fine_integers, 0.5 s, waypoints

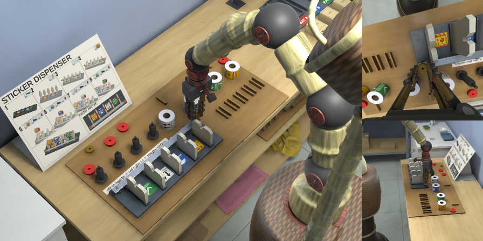R 547 -110 80, 0 0 -100, 27 96 0, 24. Base. Camera -102 821 1492, 38 -49 -79, -80 -60 -1
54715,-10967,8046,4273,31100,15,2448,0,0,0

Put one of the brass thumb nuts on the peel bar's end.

54757,-10994,7274,4278,31093,8,1487,0,-3,0
